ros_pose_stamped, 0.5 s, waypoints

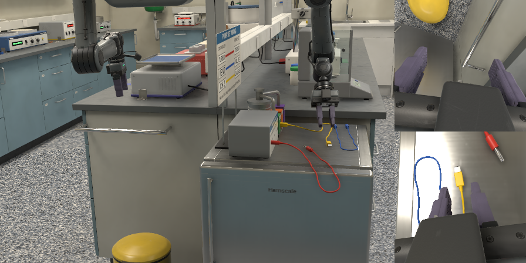R 94 -594 73, -61 -4 -79, -6 100 0, 32. L 317 225 154, 8 -7 -99, 99 8 7, 94. Base. Camera -1777 -414 562, 95 15 -27, 14 -99 -3
right_pose: {position: {x: 0.0943, y: -0.5937, z: 0.0728}, orientation: {x: 0.029, y: -0.945, z: 0.010, w: 0.325}}
right_gripper: {position: 0.0317}
left_pose: {position: {x: 0.3167, y: 0.2252, z: 0.1541}, orientation: {x: 0.676, y: 0.735, z: 0.002, w: 0.053}}
left_gripper: {position: 0.0940}
base: {forward: 0.0000, left: 0.0000, turn_left: 0.000}

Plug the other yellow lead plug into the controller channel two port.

right_pose: {position: {x: 0.0644, y: -0.5987, z: 0.0222}, orientation: {x: 0.042, y: -0.945, z: 0.013, w: 0.325}}
left_pose: {position: {x: 0.3169, y: 0.2253, z: 0.1541}, orientation: {x: 0.676, y: 0.735, z: 0.002, w: 0.053}}
